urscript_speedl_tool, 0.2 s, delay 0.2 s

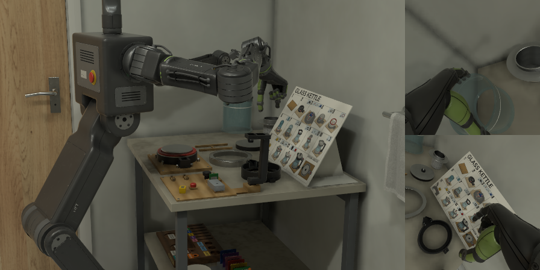R 221 372 1899, -1 100 1, 71 0 70, 47, tips 16 5 124, 15 90 125, 6 43 74, -10 41 66, -22 39 59. L 162 478 2526, -2 100 0, -76 -1 -65, 96, tips 16 24 117, 21 -114 119, 4 -115 119, -13 -113 118, -28 -108 99. Base. Camera 623, 0 24 97, 100 0 0

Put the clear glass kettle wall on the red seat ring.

speedl(in_tool([0.000, 0.002, 0.001, 0.00, 0.00, 0.00]), a=5) # right
rq_move(131) # right
set_thumb([0.000, 0.000, 0.000]) # right
set_index([0.000, 0.000, 0.000]) # right
set_middle([0.000, 0.000, 0.000]) # right
set_ring([0.000, 0.000, 0.000]) # right
set_little([0.000, 0.000, 0.000]) # right
speedl(in_tool([0.000, 0.002, 0.000, 0.00, 0.00, 0.00]), a=5) # left
rq_move(0) # left
set_thumb([0.000, -0.013, 0.002]) # left
set_index([0.000, 0.009, -0.002]) # left
set_middle([0.000, 0.000, 0.000]) # left
set_ring([0.000, 0.000, 0.000]) # left
set_little([0.000, 0.000, 0.000]) # left
set_base([0.000, 0.000, 0.00])
